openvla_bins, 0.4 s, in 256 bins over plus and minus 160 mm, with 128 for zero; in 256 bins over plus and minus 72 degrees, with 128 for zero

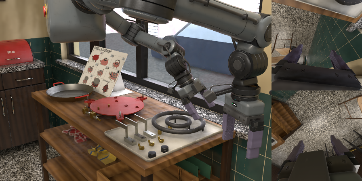R 262 134 793, 1 95 30, 30 28 -91, 94. L 270 78 1248, 53 85 2, 69 -45 57, 94. Base. Camera 1484, -1 -95 -30

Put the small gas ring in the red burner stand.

128 128 128 128 128 128 255 76 125 229 145 125 163 255 128 128 128
